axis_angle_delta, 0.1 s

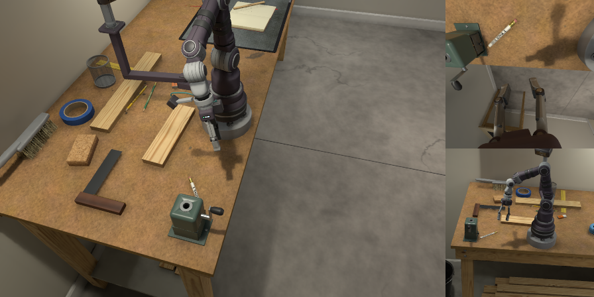R 226 39 1064, 13 26 -96, -95 -24 -20, 36. Camera 714 209 1646, -61 -19 -77, -28 96 -2

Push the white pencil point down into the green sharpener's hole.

position: 1.2 -1.4 -1.8; rotation: 0.26 0.09 -0.96 13.0
